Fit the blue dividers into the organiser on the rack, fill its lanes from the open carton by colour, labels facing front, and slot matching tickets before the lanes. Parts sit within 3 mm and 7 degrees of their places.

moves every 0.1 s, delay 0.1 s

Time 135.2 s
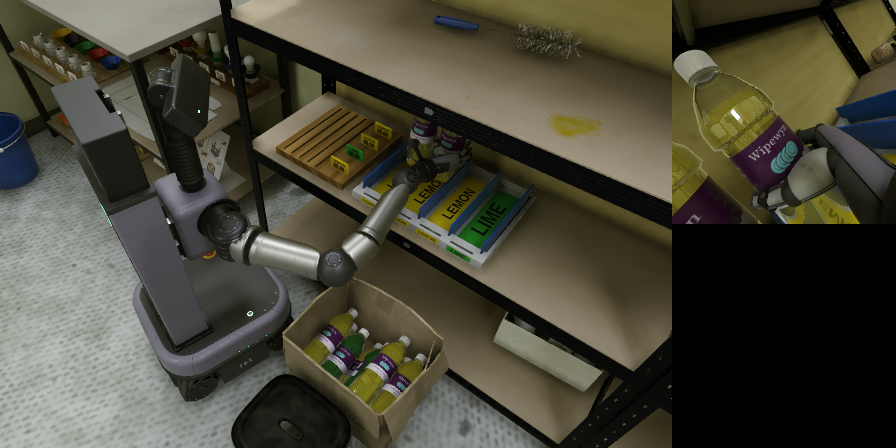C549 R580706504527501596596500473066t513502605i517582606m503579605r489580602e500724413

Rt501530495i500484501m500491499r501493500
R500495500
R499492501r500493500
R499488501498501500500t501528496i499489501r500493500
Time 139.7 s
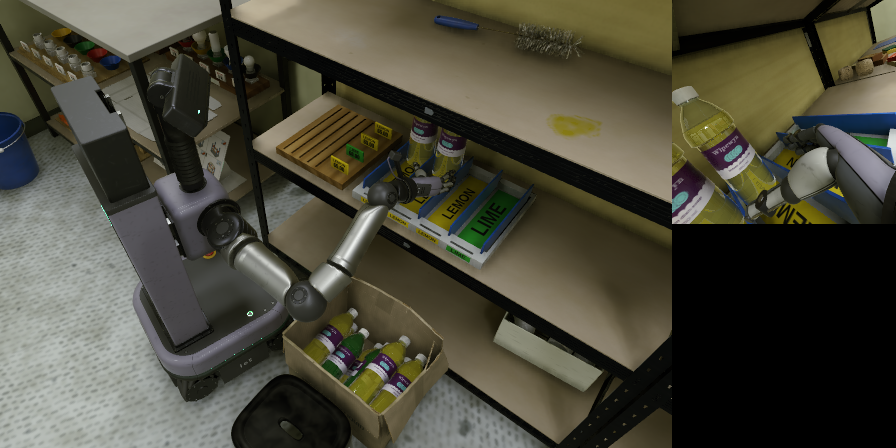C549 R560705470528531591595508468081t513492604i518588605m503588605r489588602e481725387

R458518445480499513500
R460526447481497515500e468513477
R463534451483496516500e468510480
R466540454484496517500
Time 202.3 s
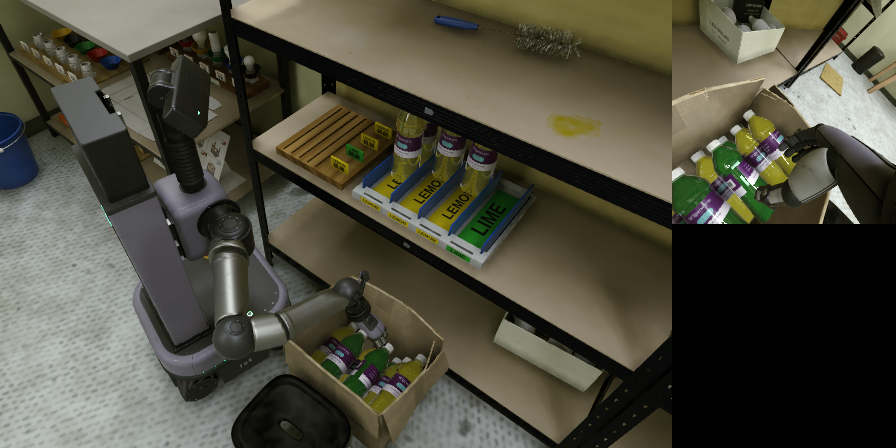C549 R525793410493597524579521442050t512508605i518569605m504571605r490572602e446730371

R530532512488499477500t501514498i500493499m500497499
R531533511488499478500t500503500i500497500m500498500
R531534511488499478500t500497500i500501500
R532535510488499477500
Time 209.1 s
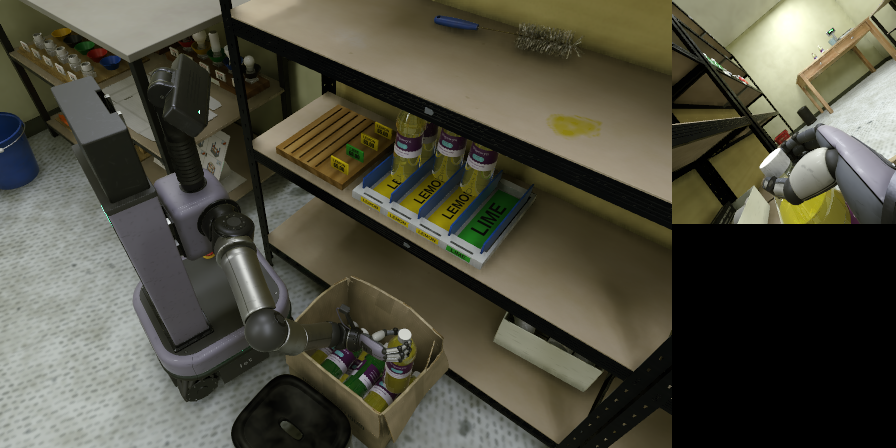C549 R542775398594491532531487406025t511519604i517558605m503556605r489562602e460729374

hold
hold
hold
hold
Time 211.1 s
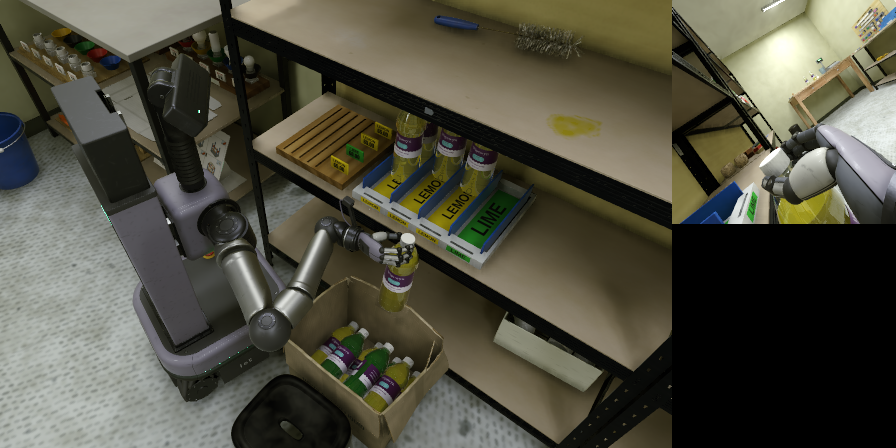C549 R541711426599497513513486402025t512519604i517558605m503556604r489562602e466731377

R478428510500499500500
R478428510
R478428509500499500500
R478428511
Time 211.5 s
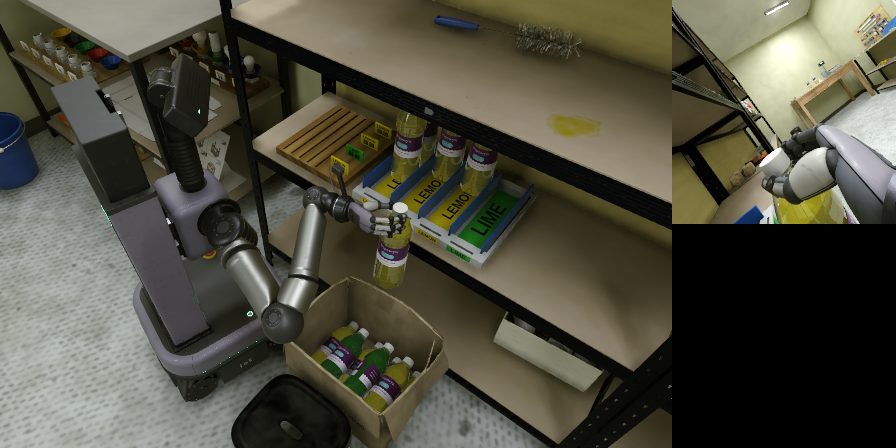C549 R535692428599497514513487402025t512519604i517558605m503556604r489562602e471729380

R480429515500498499500
R485434522500496497500
R496450536501494494500
R509467548501493491500
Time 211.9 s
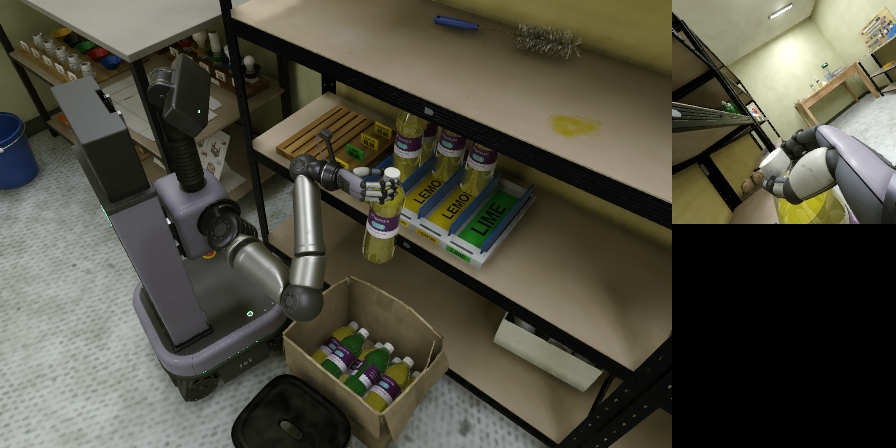C549 R529668435598495517517487402025t512519604i517558605m503556604r489562602e484719391

R519484553501493491500
R525493551501495492500
R527498545501497494500
R529499541501498496500
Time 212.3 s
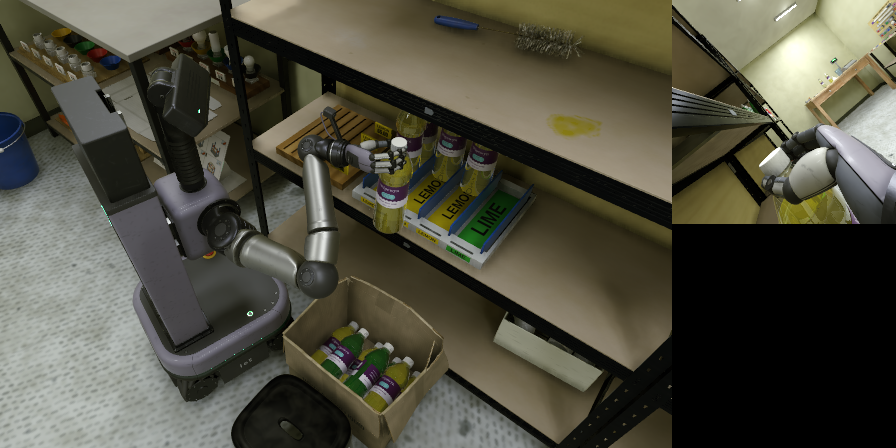C549 R535665449597487523521486403025t513519604i517558605m503556604r489561602e490714398

R529499538501499497500
R529499537e517497531
R526498534e515497530
R523498531500500499500
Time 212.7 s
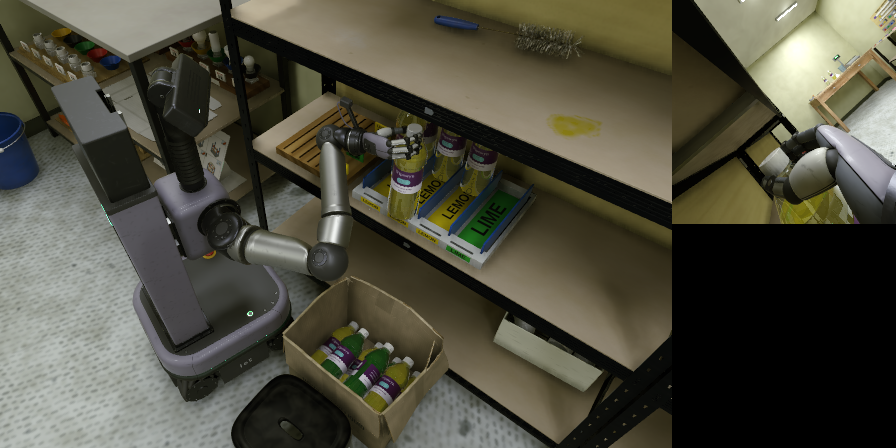C549 R546665463596484524522486403025t512519604i517558605m503556604r489561602e497711411

R517497523
R512497516500500499500
R506497509
Rt503530489r500496500
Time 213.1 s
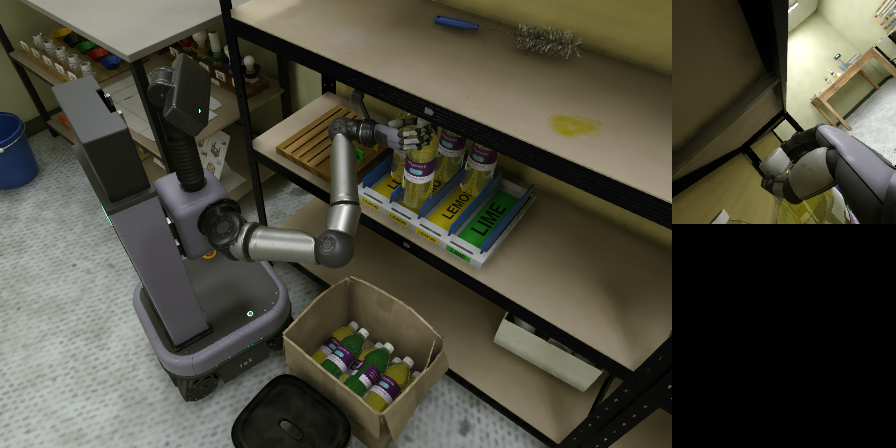C549 R552665469596483523521486403025t513519604i517558605m503556604r489561602e499710416

hold
hold
R498497500
R498497500500500499500
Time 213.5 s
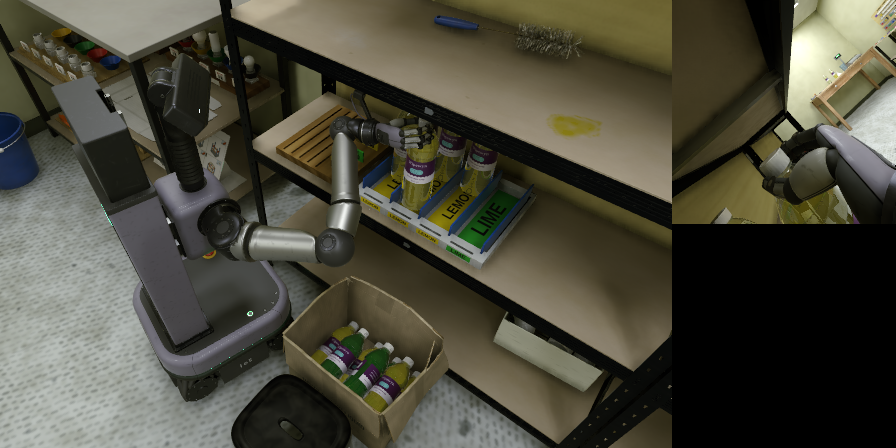C549 R552665470596483524521486403025t511519604i517558605m503556604r489562603e499710417

hold
hold
hold
hold
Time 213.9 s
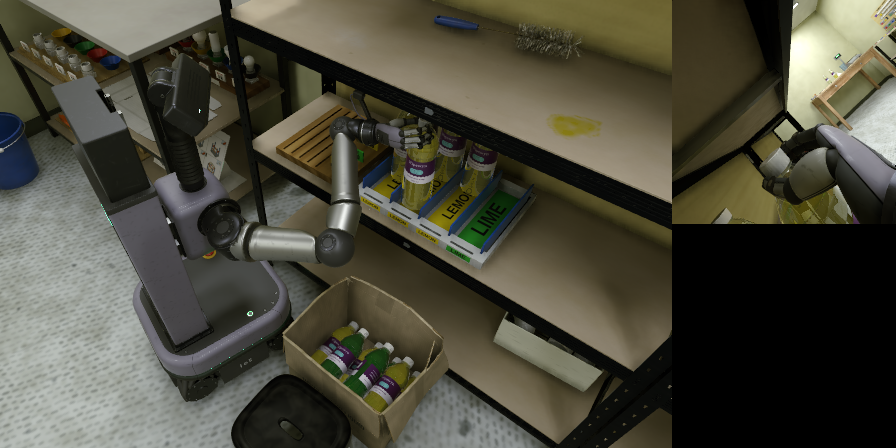C549 R552665470596483524521486403025t511519604i517558605m503556604r489562603e499710417

hold
R497496500
hold
hold
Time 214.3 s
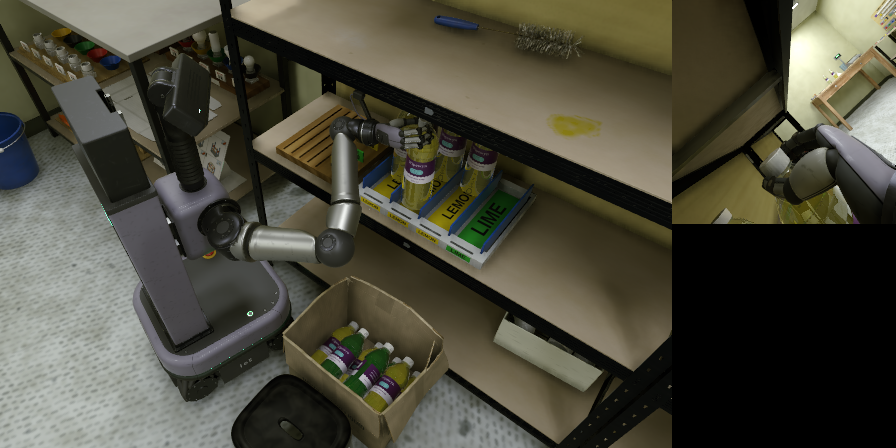C549 R552665470596483523521486403025t511519604i517558605m503556604r489562603e499710417

hold
hold
R499500506
R500504511
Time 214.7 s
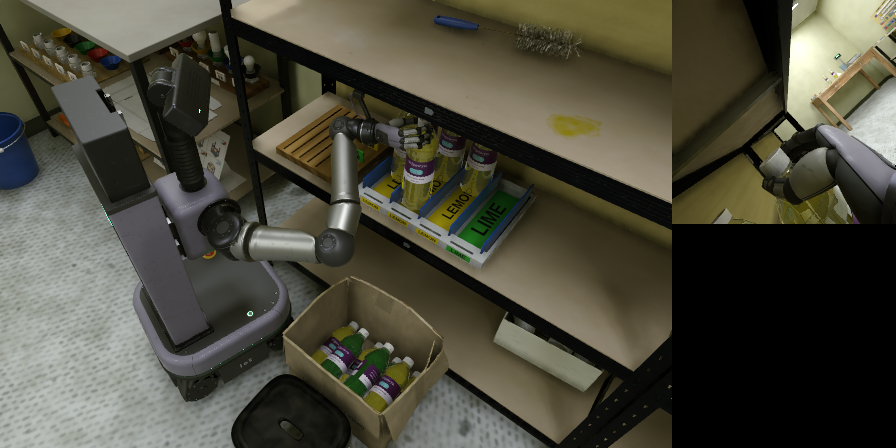C549 R552665470596483523521486403025t511519604i517558605m503556604r489562603e499710417

R501509513
R501510509t506530489r500494499
R501510505
R501510502t504523493i500487496m500496498r500496499
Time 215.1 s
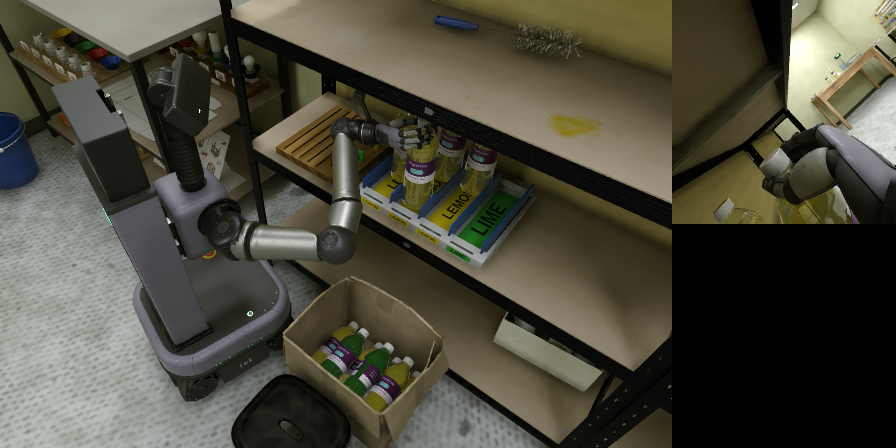C549 R552669473596483524521486403025t512519604i517558605m503556604r489562603e500711419

R501507501t501508498i500496499m500499499r500499500
Rt499499500i500501500m500501500r500501500
Rt500498500i500502500m500502500r500503500
Rt501498500i500503500m500503500r500504500
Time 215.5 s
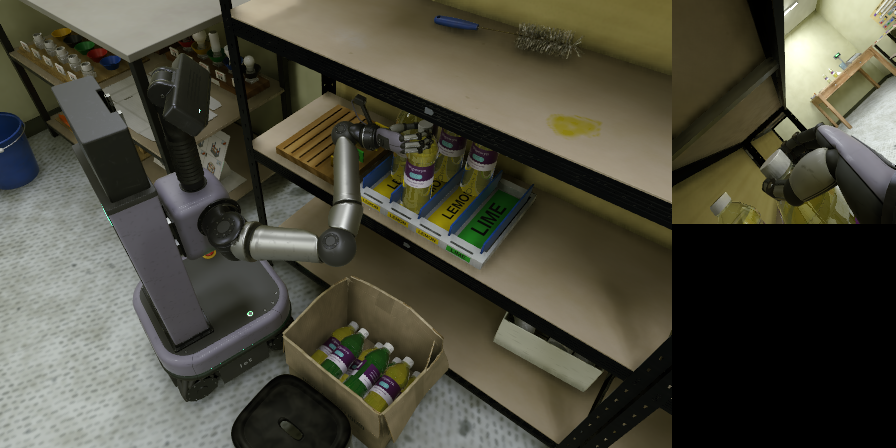C549 R553671473596482523521486403030t510517604i517560605m503558604r489563603e500712418

Rt501497500i500504500m500504500r500505500
Rt501491500i500511500m501512500r500509500
Rt501492500i501512500m501513500r500505500
Rt501495500i501511499m501508500
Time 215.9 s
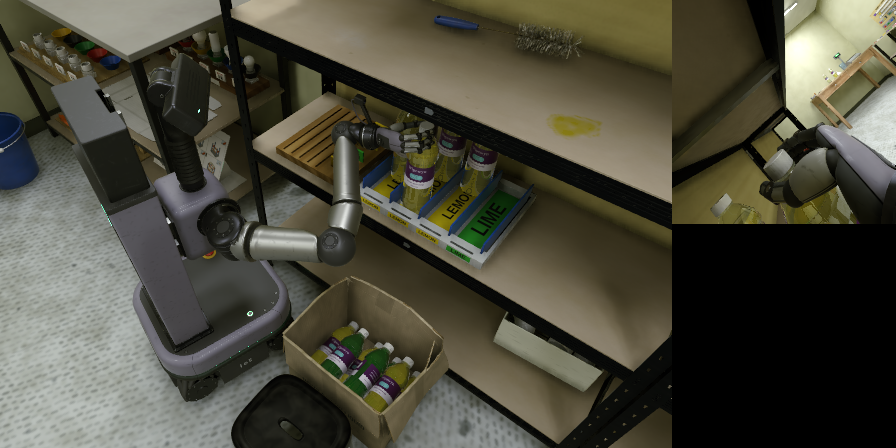C549 R553671473596482524521486403047t511510604i517570605m503568605r489571603e500712418

Rt501499500i501504500m500502500r500499499
Ri500497500m500499500
hold
R497500499t501495500i500501500m500504500r500505500
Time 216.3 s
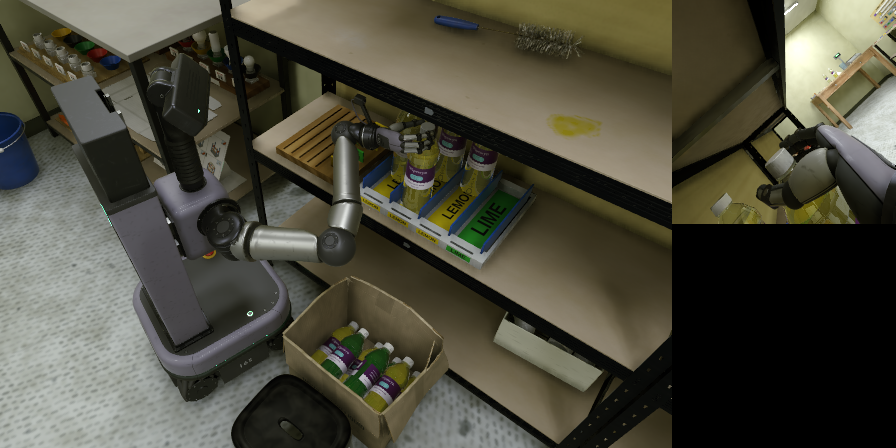C549 R553671473596483524521486403050t512509604i518572605m504571605r489570602e500712418

R487502497t500487500i500512500m500513500r500514500
R476504493500498500500t500485500i500512501m500515501
R472507490500493501500r500510500
R476509488500487503500i500504500r500505500
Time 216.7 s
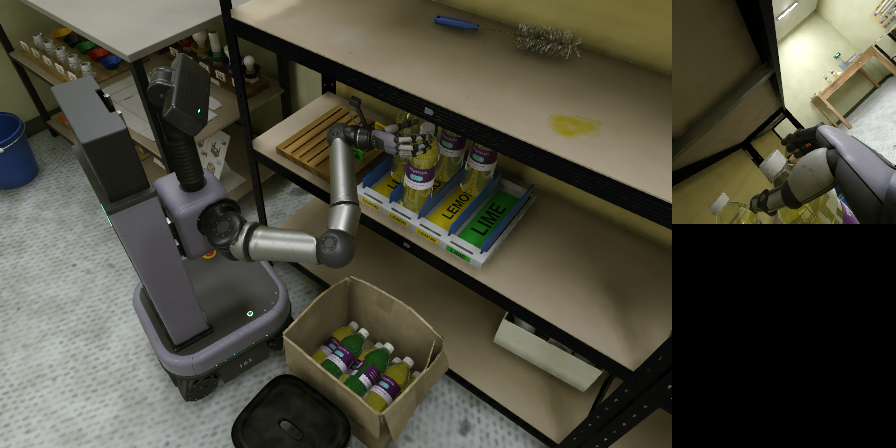C549 R547672472595483526524486404077t512495604i518584606m503585606r489583602e499712415

R486510488500482504500
R495510489500479505500
R501510489499477505500
R504510490499476505500
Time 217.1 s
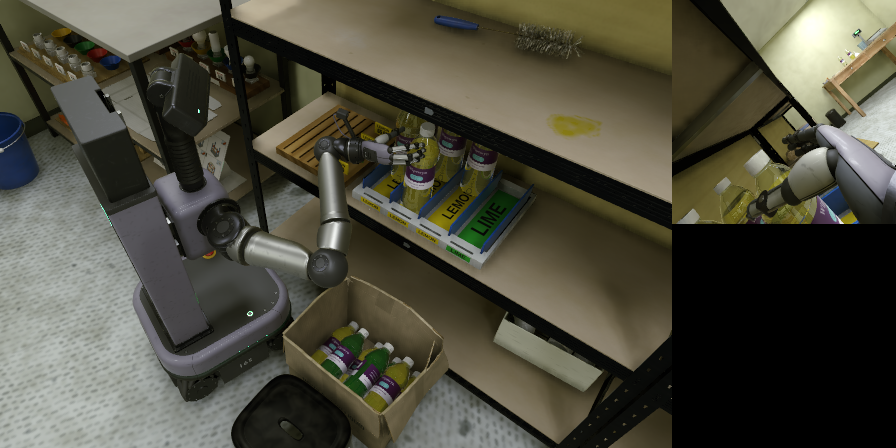C549 R544676469588487545544488411080t512493604i518585606m503586606r489586602e494717403

R505512490499475505500
R506513490500475505500
R506516490500476505500
R506519491500476505500
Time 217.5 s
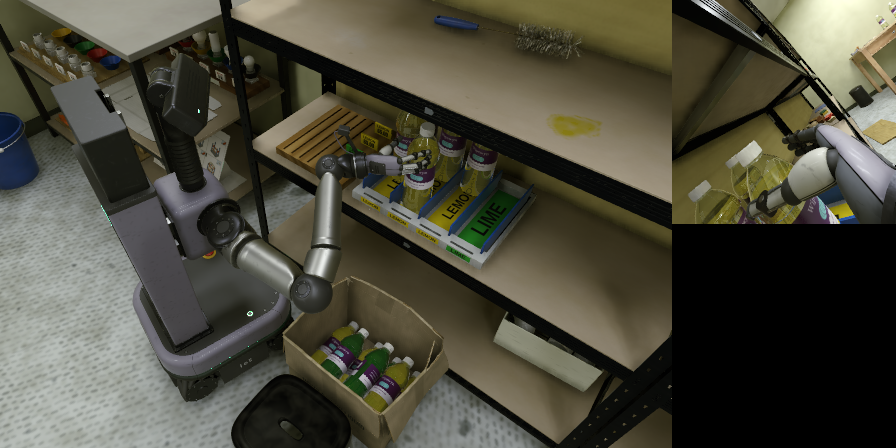C549 R546680466575492565564490424080t512493604i518585606m503586606r489586602e487721393

R507524491500476505500
R508528490499476505500
R508534490499476505500
R508540490499475505500
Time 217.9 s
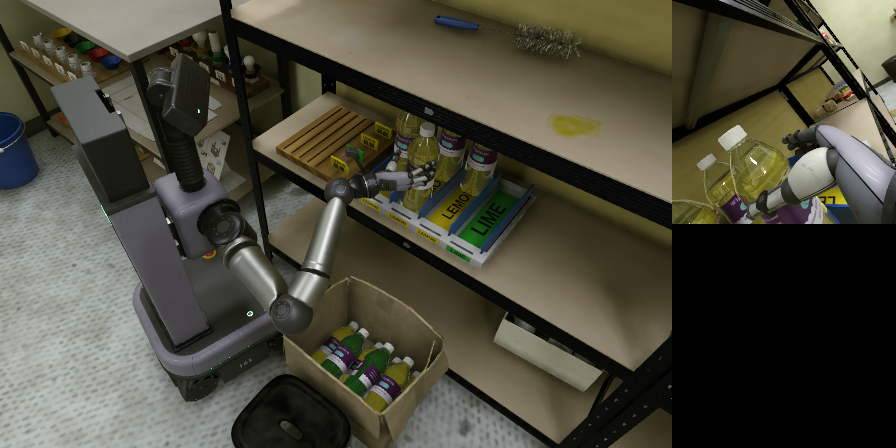C549 R548689463553497584584495446080t512493604i518585606m504586606r489586602e473727381

R509546491500475505500
R509546491500477505500
R506533493500484503500
hold
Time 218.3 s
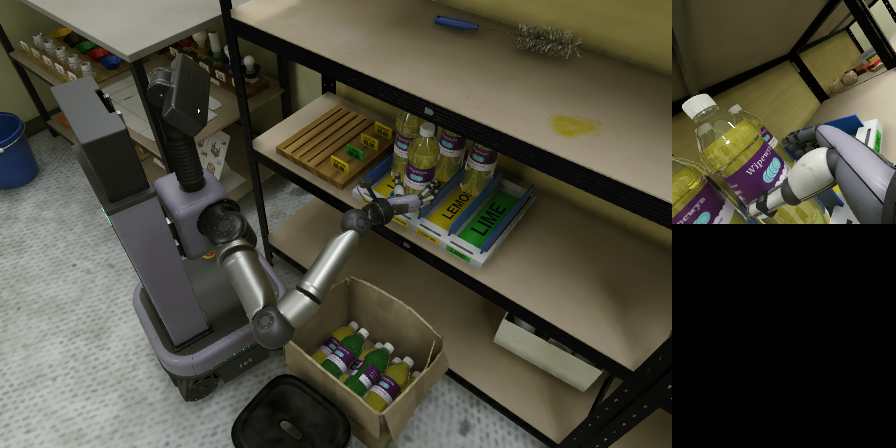C549 R550704461531500595595500469080t512493604i518585606m503586606r489586602e465730377

hold
R500501500
hold
hold
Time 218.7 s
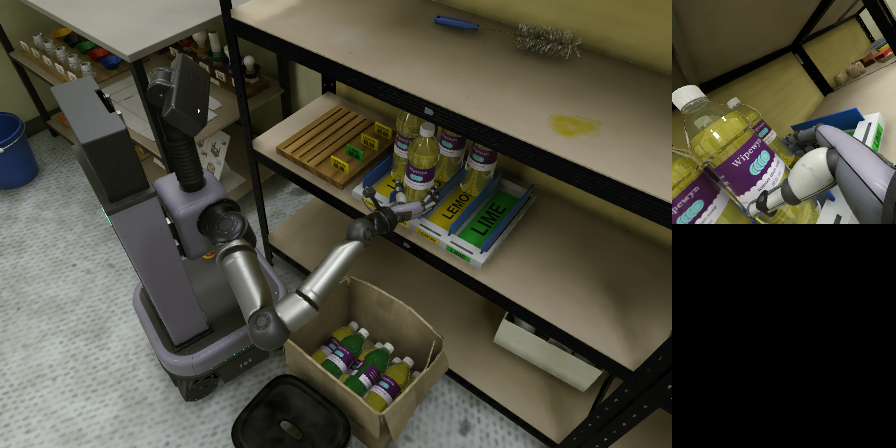C549 R550705460528500596596500472080t512493604i518585606m504586606r489586602e464730376

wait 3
R501500502
hold
hold
R500500501
hold
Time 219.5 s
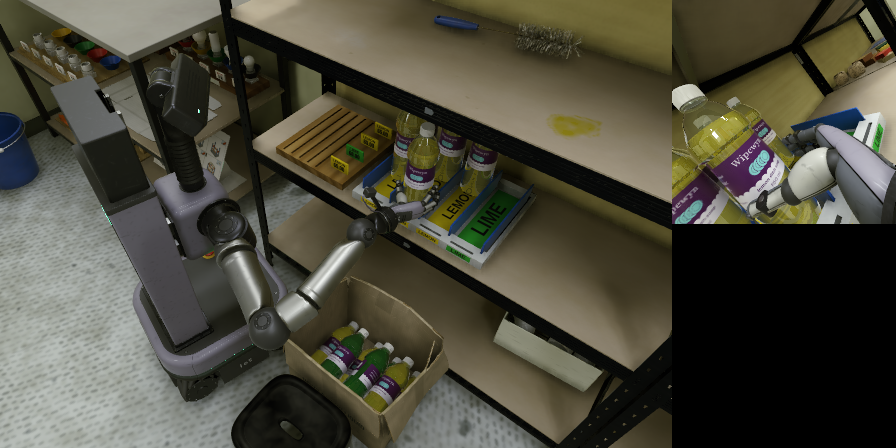C549 R551705460528500596596500472080t512493604i518585606m504586606r489586602e465730376

hold
R503500512500499500500t500496499i500504499m500504500r500504500
R505500522
R507500530
R508500529
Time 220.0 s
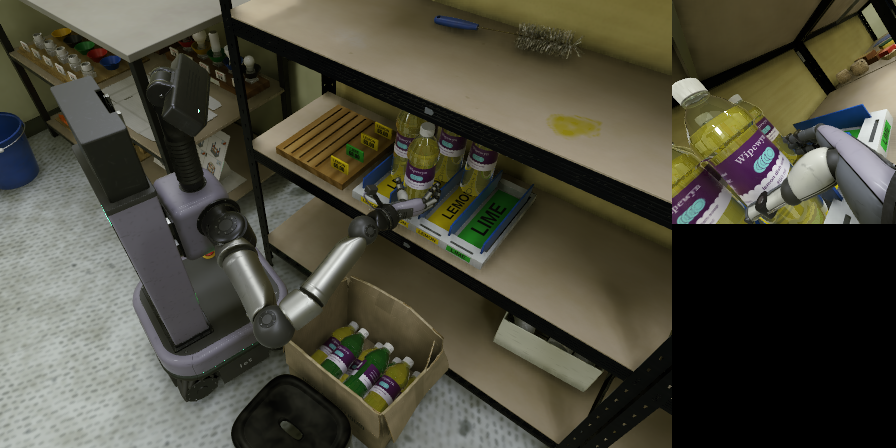C549 R552706464527500596596500473081t512490603i518587605m503589606r489590602e467730377

R507499525
R505499520t500504501i500496500m500496499r501496500
R503499514t500511501i500488500m500488499r501488500
R502500509t500512501i500489500m500489500r500488500
